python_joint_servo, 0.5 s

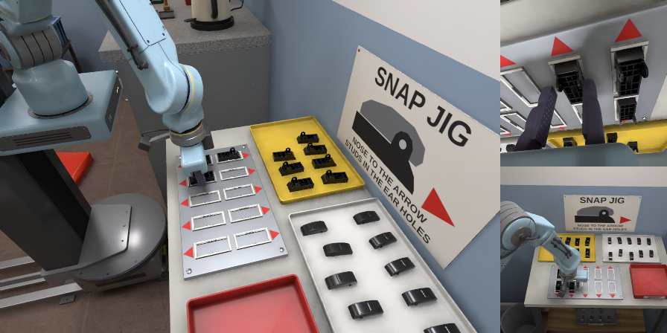R joints 49 44 4 109 -6 27 -54, 417 -354 33, 9 0 -100, 1 100 0, 31. Torso joints 517. Camera 431 -810 442, 16 72 -68, 97 -23 -2
arm.servo_j([0.861, 0.766, 0.077, 1.902, -0.103, 0.479, -0.940])
arm.gripper.move(0.031)
torso.move(0.517)

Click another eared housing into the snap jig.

arm.servo_j([0.747, 0.773, 0.044, 1.771, -0.133, 0.640, -0.882])
